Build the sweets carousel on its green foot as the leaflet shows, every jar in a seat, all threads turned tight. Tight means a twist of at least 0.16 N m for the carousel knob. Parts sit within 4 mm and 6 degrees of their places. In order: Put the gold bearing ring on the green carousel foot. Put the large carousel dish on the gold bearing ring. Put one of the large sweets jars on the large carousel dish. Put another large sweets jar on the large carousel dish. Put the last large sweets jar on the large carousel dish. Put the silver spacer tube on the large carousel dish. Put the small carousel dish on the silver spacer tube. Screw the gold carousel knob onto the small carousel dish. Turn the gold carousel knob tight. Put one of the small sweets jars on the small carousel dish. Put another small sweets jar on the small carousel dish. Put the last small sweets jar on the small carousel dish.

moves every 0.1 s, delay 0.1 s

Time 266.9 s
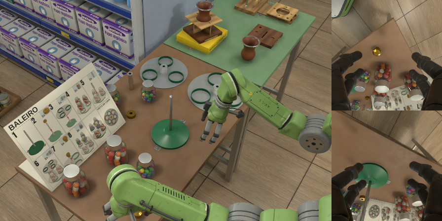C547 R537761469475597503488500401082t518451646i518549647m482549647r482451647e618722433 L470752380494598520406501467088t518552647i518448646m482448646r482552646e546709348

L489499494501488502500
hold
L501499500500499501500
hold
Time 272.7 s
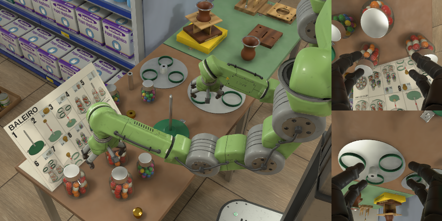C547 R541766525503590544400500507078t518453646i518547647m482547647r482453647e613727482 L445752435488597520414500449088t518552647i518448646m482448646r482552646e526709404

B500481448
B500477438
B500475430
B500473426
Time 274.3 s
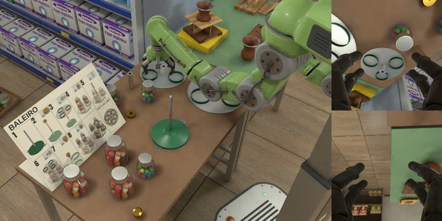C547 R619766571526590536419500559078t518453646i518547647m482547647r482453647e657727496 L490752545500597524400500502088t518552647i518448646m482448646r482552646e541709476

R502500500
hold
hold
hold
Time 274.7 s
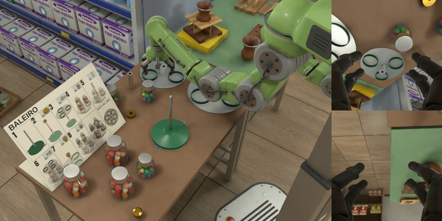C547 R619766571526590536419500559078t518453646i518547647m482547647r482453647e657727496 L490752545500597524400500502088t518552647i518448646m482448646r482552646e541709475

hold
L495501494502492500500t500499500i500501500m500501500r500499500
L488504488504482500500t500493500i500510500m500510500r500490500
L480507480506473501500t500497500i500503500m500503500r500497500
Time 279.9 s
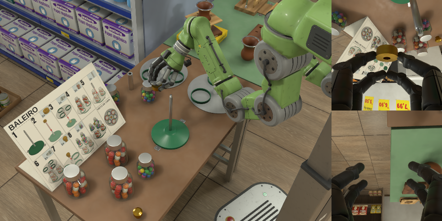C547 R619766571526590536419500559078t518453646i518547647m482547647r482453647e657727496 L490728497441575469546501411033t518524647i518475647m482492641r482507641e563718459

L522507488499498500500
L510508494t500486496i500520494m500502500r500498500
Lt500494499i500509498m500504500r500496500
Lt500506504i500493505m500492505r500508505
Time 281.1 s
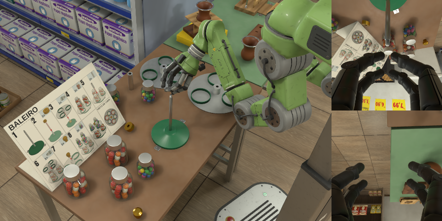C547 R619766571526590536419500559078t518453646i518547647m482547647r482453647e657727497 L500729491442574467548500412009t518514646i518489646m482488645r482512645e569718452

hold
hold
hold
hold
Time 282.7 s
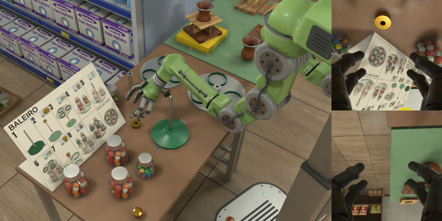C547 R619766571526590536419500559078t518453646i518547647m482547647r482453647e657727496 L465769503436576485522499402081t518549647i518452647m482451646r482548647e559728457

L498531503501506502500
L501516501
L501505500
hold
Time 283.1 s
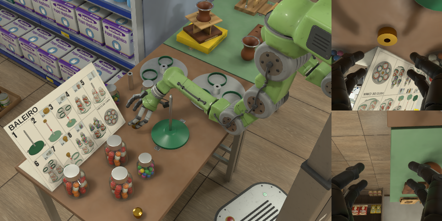C547 R619766571526590536419500559078t518453646i518547647m482547647r482453647e657727496 L464781504434574489516500401081t518549647i518452647m482451646r482549647e559730456

L501500499
L501501499t500496500i500503500m500503500r500497500
L501508499t500491500i500508500m500509500r500492500
L500516498t500488500i500512500m500512500r500488500
L500519499t500490500i500512500m500512500r500488500
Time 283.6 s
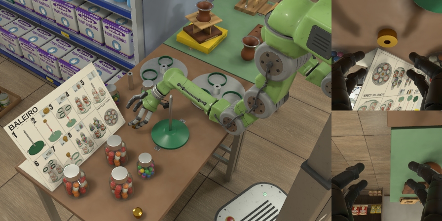C547 R619766571526590536419500559078t518453646i518547647m482547647r482453647e657727497 L464782504434574489516500401075t518545647i518454647m482454646r482546647e559730456

L501517499500501500500t500489500i500512500m500512500r500488500
L501511499t500489500i500512500m500512500r500488500
L501505499t500488500i500512500m500512500r500488500
Lt500488500i500512500m500512500r500488500
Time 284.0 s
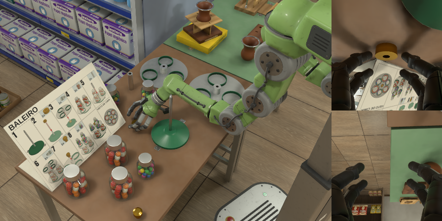C547 R619766571526590536419500559078t518453646i518547647m482547647r482453647e657727496 L464790504434574490515500401047t518531647i518468647m482468647r482532647e559730456

L501500500t500488500i500512500m500512500r500488500
Lt500498499i500502499m500502499r500498499
Lt500495497i500509497m500504498r500496498
Lt500491496i500516494m500508496r500492496
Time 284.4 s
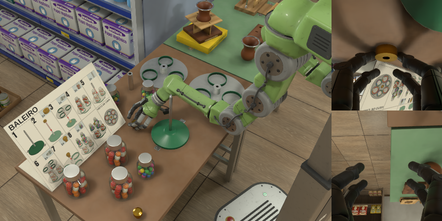C547 R619766571526590536419500559078t518453646i518547647m482547647r482453647e657727496 L464790504434574490515500401035t518524648i518473648m482481647r482519647e559730456

Lt500487495i500519493m500512495r500488495
Lt500488496i500518494
Lt500486496i500518495m500507498r500493498
Lm500503500
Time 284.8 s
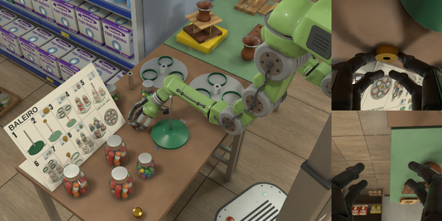C547 R619766571526590536419500559078t518453646i518547647m482547647r482453647e657727497 L464790504434574490515500401033t518524646i518475646m482490642r482510642e559730456

L501497499
L501488499
L501476499500499500500
L505460496501496499500
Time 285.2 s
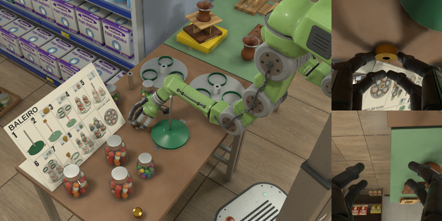C547 R619766571526590536419500559078t518453646i518547647m482547647r482453647e657727496 L464788504434574490515500401033t518523647i518474647m482492642r482507642e559730456

L509448493501494498500
L513441492500493498500
L514438490500493498500
L516438489500493498500
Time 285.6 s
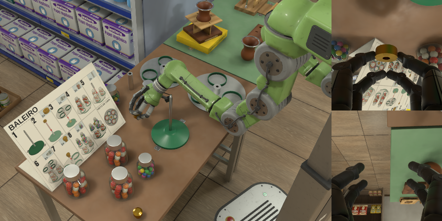C547 R619766571526590536419500559078t518453646i518547647m482547647r482453647e657727496 L467769501436576486522501402033t518523647i518474647m482492642r482507642e561729455

L517439488500493499500
L521441487499491499500
L524444485499490500500
L529452486499489501500
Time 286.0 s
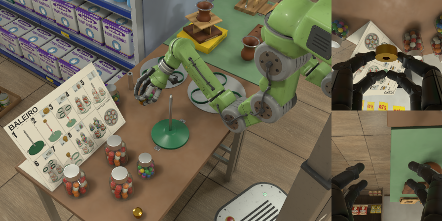C547 R619766571526590536419500559078t518453646i518547647m482547647r482453647e657727497 L475743496439577480531501405033t518523647i518474647m482492642r482507642e560726456

L535462488498490501500
L541479492498492501500
L543493496499494501500
L536502499499495501500
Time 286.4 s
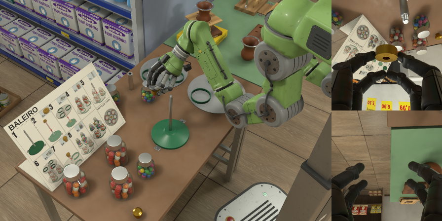C547 R619766571526590536419500559078t518453646i518547647m482547647r482453647e657727497 L489727491441576472543501410033t518523647i518474647m482492642r482507642e564721455

L526506501499496501500
L514505501
hold
hold
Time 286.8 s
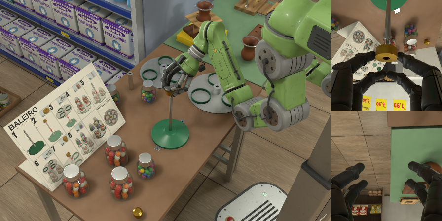C547 R619766571526590536419500559078t518453646i518547647m482547647r482453647e657727497 L500729491441574469548501412033t518523647i518474647m482492642r482507642e569721452

hold
L501503498
L501506498
L501509498
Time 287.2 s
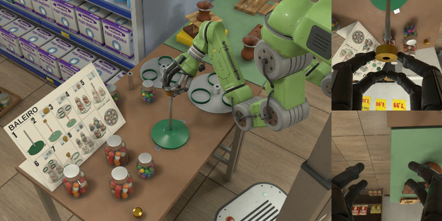C547 R619766571526590536419500559078t518453646i518547647m482547647r482453647e657727497 L500730491441574468548501412033t518523647i518474647m482492642r482507642e569721452

L501510499
L501512499
L501513499
L501517499
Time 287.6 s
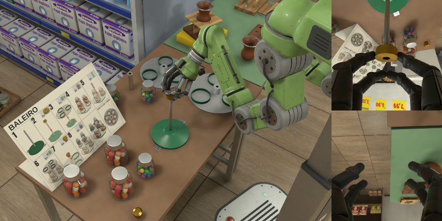C547 R619766571526590536419500559078t518453646i518547647m482547647r482453647e657727497 L500734491441574468548501412033t518523647i518474647m482492642r482507642e570723450

L501523499
L501532499
L501541499
L501546499500500500500
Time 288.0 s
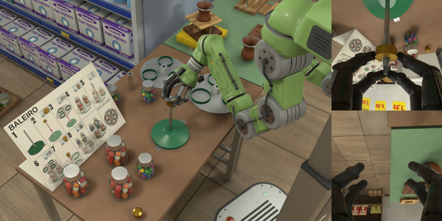C547 R619766571526590536419500559078t518453646i518547647m482547647r482453647e657727497 L500745491441574468548500412033t518523647i518474647m482492642r482507642e571727448

L502547499
L502547499
L501546499
L501543499i499520494
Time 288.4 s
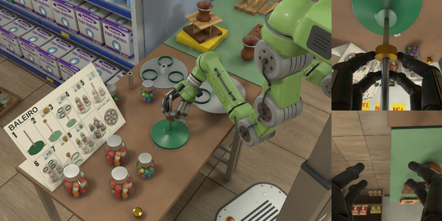C547 R619766571526590536419500559078t518453646i518547647m482547647r482453647e657727497 L500765491441574467548500413033t518523647i518474647m482492642r482507642e573731444

L502538499
L502528498
L502518499
L501509499
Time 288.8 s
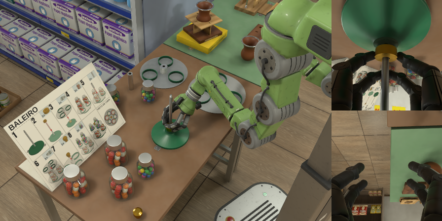C547 R619766571526590536419500559078t518453646i518547647m482547647r482453647e657727497 L501781491441574467548500412033t518523647i518474647m482492642r482507642e574733443

hold
hold
L501501498500500499500
hold
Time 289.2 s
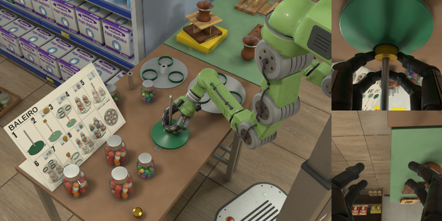C547 R619766571526590536419500559078t518453646i518547647m482547647r482453647e657727497 L501783491441574468548501412033t518523647i518474647m482492642r482507642e574733443

hold
L501499499500500500500
hold
hold
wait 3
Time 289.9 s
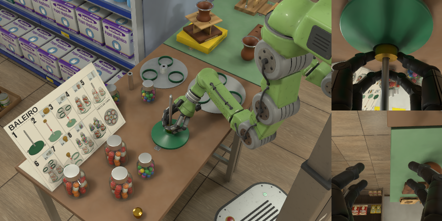C547 R619766571526590536419500559078t518453646i518547647m482547647r482453647e657727497 L501783491442575468548500412033t518523647i518474647m482492642r482507642e574733443

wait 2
Lt500488496i499518494
L501500499t500494498i500509498
L501501499499500501500t500501500i500500501
L501501499498500502500i500499500m500499500r500501500
Lt500502500i500499500m500498500r500502500
L501500499499500501500t500502500i500499499m500497500r500503500
L501500499499500502500t500504500i500498499m500496500r500504500
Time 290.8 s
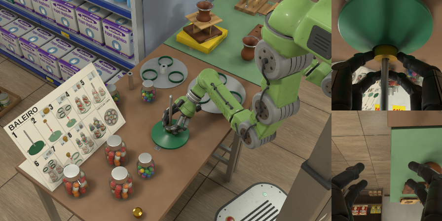C547 R619766571526590536419500559078t518453646i518547647m482547647r482453647e657727497 L501783491440573467548500412037t518524647i518472647m482492642r482508642e574733443

Lt500508500i500492499m500483503r500517503
L502498500t500513500i500485499m500476504r500525504
L508491504500500501500t500516500i500483500m500472504r500529504
L514483507t500518500i500482500m500474502r500527502
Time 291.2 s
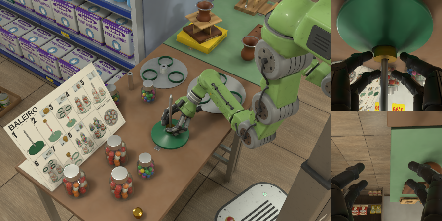C547 R619766571526590536419500559078t518453646i518547647m482547647r482453647e657727497 L501783491439572466548500412052t518533647i518465646m482478644r482521644e574733443

L520476511t500515500i500486500m500479501r500521501
L522474513500501499500t500509500i500492500
L517477516500504498500i500498500m500493500r500507500
L508483519501507497500i500501500m500497500
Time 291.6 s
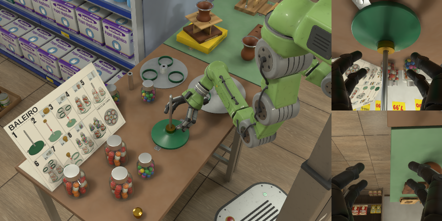C547 R619766571526590536419500559078t518453646i518547647m482547647r482453647e657727497 L509774495438571467547500412089t518551647i518447647m482451647r482549647e574732443

L502483531501507496500
L498479544501507496500
L492476551501511497500
L484475551501516498500
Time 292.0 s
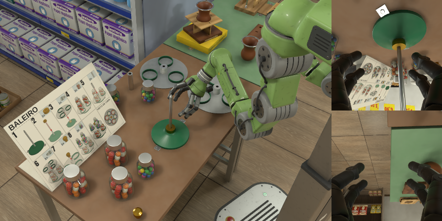C547 R619766571526590536419500559078t518453646i518547647m482547647r482453647e657727497 L510766508439575474538499408089t518552647i518447646m482449647r482552646e571730452

L471478545501525499500
L460482539501533498500
L453486535501536494500
L450489535501535489500
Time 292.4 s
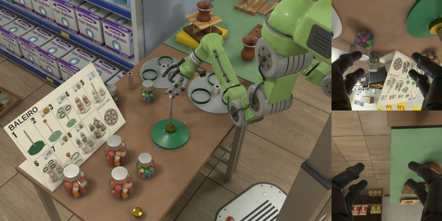C547 R619766571526590536419500559078t518453646i518547647m482547647r482453647e657727496 L499758529436577495505498400089t518552647i518448647m482448647r482552646e566728462

L451492538499532485500
L457495539496527484500
L469497532497520488500
L481498522498513493500
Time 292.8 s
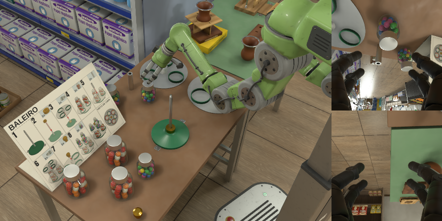C547 R619766571526590536419500559078t518453646i518547647m482547647r482453647e657727497 L480755547456588517460498408089t518552647i518448647m482448647r482552646e550719475

L493499509499507497500
L499498501
hold
L500499499501500500500
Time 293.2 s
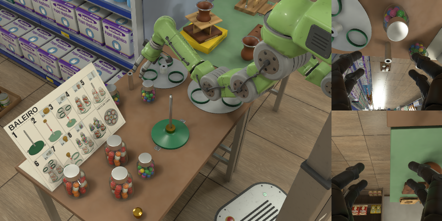C547 R619766571526590536419500559078t518453646i518547647m482547647r482453647e657727496 L475755553465591520449499414089t518552647i518448647m482448647r482552646e544714481

hold
hold
hold
hold
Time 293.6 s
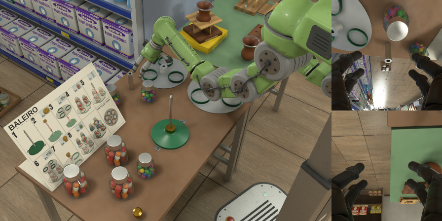C547 R619766571526590536419500559078t518453646i518547647m482547647r482453647e657727496 L475755553465591520449500414089t518552647i518448647m482448647r482552646e543714481

B500501503
B500504512
B500508525
B499513539
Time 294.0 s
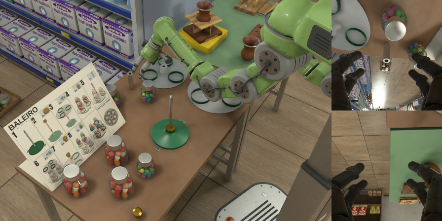C547 R617766571526590536418500558078t518453646i518547647m482547647r482453647e656727496 L473754551464591520450499413089t518552647i518448647m482448647r482552646e543714479

L498500497 B499517550
B499521560
B498523568
B498525573
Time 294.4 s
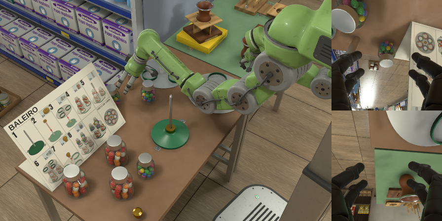C547 R595766564520590539411500546078t518453646i518547647m482547647r482453647e644727496 L456755524462591515463499407089t518552647i518448647m482448647r482552646e535714462

B498525576
B498526577
B497525575
B498523569
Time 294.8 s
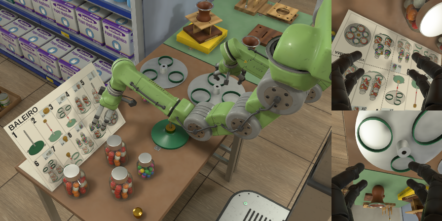C547 R563766546511590543403500525078t518453646i518547647m482547647r482453647e627727491 L436755476460591506485500401089t518552647i518448647m482448647r482552646e527714434

B498520562
B499518554
B499514543
B500510529
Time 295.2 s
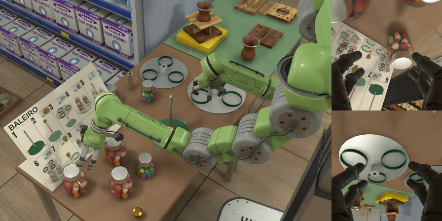C547 R540766526503590544400500506078t518453646i518547647m482547647r482453647e613727484 L429755433459591499503500400089t518552647i518448647m482448647r482552646e526714410

B500505516
hold
hold
hold
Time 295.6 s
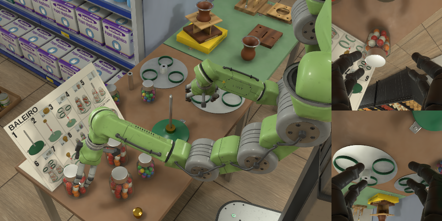C547 R534766519500590545400500500078t518453646i518547647m482547647r482453647e609727482 L428755420460591496509500400089t518552647i518448647m482448647r482552646e526714402

hold
hold
hold
R507502509502508500500 L487503504501498498500
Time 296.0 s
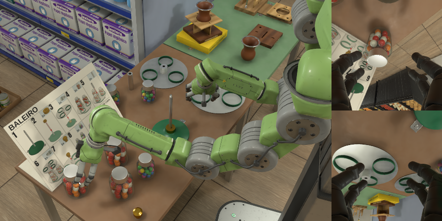C547 R534766520500590544400500500078t518453646i518547647m482547647r482453647e609727482 L428755421459591496509500400089t518552647i518448647m482448647r482552646e526714402

R514506521505517500500 L474507510501496496500
R520511533508526499500 L471508512501496495500
R525514542511533497500 L477508511501496496500
R530515547511536495500 L488504506
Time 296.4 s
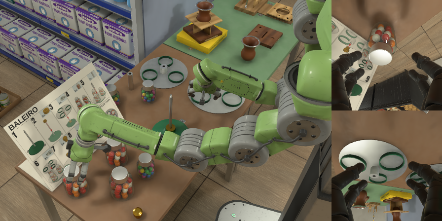C547 R540769528511587549403500523078t518453646i518547647m482547647r482453647e607727482 L420757424464593495513500401089t518552647i518448647m482448647r482552646e516705406

R533514548510537495500 L498500502
R532512546508537495500 L502499499500500500500
R529511541505534495500 L502498499
R519507529503526496500
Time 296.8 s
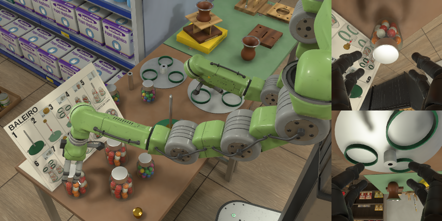C547 R553775548544578545429500570078t518453646i518547647m482547647r482453647e596728487 L416759426466594495516500401089t518552647i518448647m482448647r482552646e512701407

R509503516503518497500
R504501506502509499500
R502499500501503500500
hold
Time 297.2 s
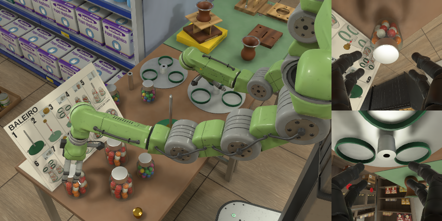C547 R559777557558574532451500587078t518453646i518547647m482547647r482453647e588726494 L416759426466594495516500401089t518552647i518448647m482448647r482552646e512700407

hold
hold
R500500500
R499504500t500506500i500495500m500495500r500505500 L501495501
